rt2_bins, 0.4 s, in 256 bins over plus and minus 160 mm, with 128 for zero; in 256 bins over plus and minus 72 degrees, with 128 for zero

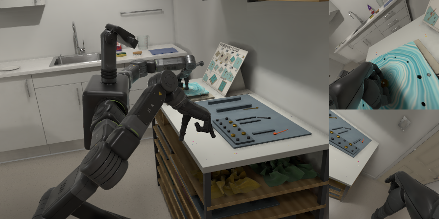R 340 -338 186, 0 0 -100, 100 0 0, 65, tips 15 -9 124, 15 99 126, 7 44 74, -10 40 66, -21 39 60. L 424 650 36, 0 0 -100, 46 -89 0, 13, tips 17 -27 107, 17 -66 108, 7 -44 74, -10 -40 66, -21 -39 59. Base. Camera 181 -1267 645, 5 93 -36, 99 -9 -7

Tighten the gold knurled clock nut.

0 128 128 128 128 128 128 83 128 128 128 128 128 128 128 128 128 128 128 128 128 128 128 128 128 128 128 128 126 255 128 125 126 129 133 126 128 128 127 128 128 128 128 128 128 128 128 128
